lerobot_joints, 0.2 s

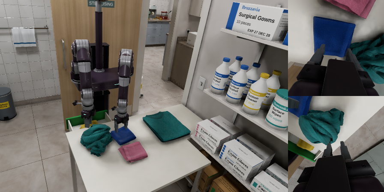R joints 9 25 32 98 0 26 -61, 421 -245 1010, -1 0 -100, 79 -62 -1, 30. L joints -29 54 22 90 -1 14 36, 402 0 881, -1 1 -100, 12 -99 -1, 70. Torso joints 839. Base. Camera 1437 -533 1815, -72 49 -48, 51 85 10
{"right_j1.pos": 8.7, "right_j2.pos": 24.7, "right_j3.pos": 32.0, "right_j4.pos": 98.0, "right_j5.pos": 0.1, "right_j6.pos": 25.8, "right_j7.pos": -60.6, "right_grip.pos": 32, "left_j1.pos": -28.9, "left_j2.pos": 54.1, "left_j3.pos": 22.0, "left_j4.pos": 89.9, "left_j5.pos": -0.5, "left_j6.pos": 14.4, "left_j7.pos": 36.1, "left_grip.pos": 75, "t1.pos": 838.5, "forward.pos": 0.0, "left.pos": 0.0, "turn_left.pos": 0.0}

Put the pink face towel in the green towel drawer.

{"right_j1.pos": 8.7, "right_j2.pos": 24.6, "right_j3.pos": 32.0, "right_j4.pos": 98.0, "right_j5.pos": 0.0, "right_j6.pos": 25.8, "right_j7.pos": -60.6, "right_grip.pos": 32, "left_j1.pos": -28.3, "left_j2.pos": 50.1, "left_j3.pos": 21.9, "left_j4.pos": 92.7, "left_j5.pos": -0.4, "left_j6.pos": 15.9, "left_j7.pos": 35.4, "left_grip.pos": 75, "t1.pos": 838.5, "forward.pos": -0.2, "left.pos": 0.0, "turn_left.pos": 0.0}
